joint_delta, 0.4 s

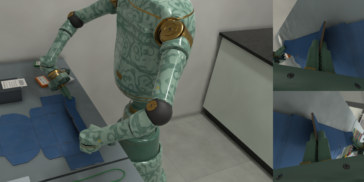R joints 49 46 -88 79 143 -66 159, 337 -162 46, -32 72 -62, -53 41 74, 2. L joints 51 47 -92 80 145 -63 157, 336 164 46, -30 -72 -62, 52 42 -74, 2. Torso joints 399. Base. Camera 731 1132 945, -44 -73 -52, -88 45 12

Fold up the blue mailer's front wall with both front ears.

R413571570621370645249498 L408573579614386639232498 B500500500
